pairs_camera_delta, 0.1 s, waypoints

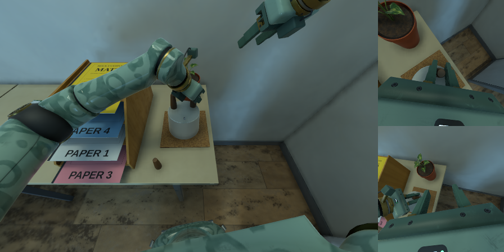R 176 -239 352, -28 0 96, 91 -32 27, 55. L 25 -106 473, 39 17 91, 70 59 -41, 19. Base. Head -10 53. Camera 454, 0 -60 -80

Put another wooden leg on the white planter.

R: position x=-1 y=+0 z=+1 rotation rx=-0.2 ry=-0.2 rz=+0.1 | L: position x=+2 y=+2 z=+2 rotation rx=-0.4 ry=+0.6 rz=+0.1 grip=-19 | base forward=+0 left=+0 turn_left=+0.0 | head pan=+0.0 tilt=-0.6
